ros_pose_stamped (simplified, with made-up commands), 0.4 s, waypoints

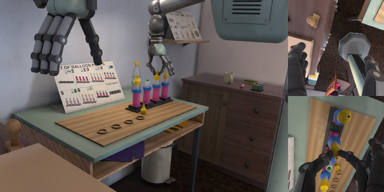R 512 -436 176, -9 -2 -100, -99 -12 9, 8, tips 0 -14 145, 23 78 145, 0 11 147, -23 78 145. L 333 353 323, 0 0 -100, 0 -100 0, 126, tips 0 76 145, 23 -74 147, 0 -74 147, -23 -74 147. Base. Camera -34 743 398, 45 -86 -26, -88 -47 5
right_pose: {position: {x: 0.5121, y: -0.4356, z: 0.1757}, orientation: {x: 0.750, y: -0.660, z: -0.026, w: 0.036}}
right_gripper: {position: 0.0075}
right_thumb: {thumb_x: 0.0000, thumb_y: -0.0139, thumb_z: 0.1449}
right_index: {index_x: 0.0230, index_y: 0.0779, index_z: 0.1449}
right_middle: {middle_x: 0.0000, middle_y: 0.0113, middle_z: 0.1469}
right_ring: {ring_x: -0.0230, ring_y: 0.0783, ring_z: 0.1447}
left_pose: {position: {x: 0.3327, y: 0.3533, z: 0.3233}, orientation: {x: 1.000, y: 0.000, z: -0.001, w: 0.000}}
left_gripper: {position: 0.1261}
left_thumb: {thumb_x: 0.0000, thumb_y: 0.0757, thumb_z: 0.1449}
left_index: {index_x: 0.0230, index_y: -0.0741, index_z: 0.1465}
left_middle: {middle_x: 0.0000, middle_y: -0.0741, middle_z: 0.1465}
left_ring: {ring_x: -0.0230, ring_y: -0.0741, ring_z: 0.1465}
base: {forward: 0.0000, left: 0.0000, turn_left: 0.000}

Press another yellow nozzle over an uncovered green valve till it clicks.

right_pose: {position: {x: 0.5095, y: -0.4389, z: 0.1568}, orientation: {x: 0.749, y: -0.661, z: -0.027, w: 0.036}}
right_gripper: {position: 0.0000}
right_thumb: {thumb_x: 0.0000, thumb_y: -0.0082, thumb_z: 0.1424}
right_index: {index_x: 0.0230, index_y: 0.0872, index_z: 0.1398}
right_middle: {middle_x: 0.0000, middle_y: 0.0007, middle_z: 0.1428}
right_ring: {ring_x: -0.0230, ring_y: 0.0875, ring_z: 0.1397}
left_pose: {position: {x: 0.3327, y: 0.3539, z: 0.3230}, orientation: {x: 1.000, y: 0.000, z: -0.001, w: 0.000}}
base: {forward: -0.0001, left: 0.0000, turn_left: 0.000}
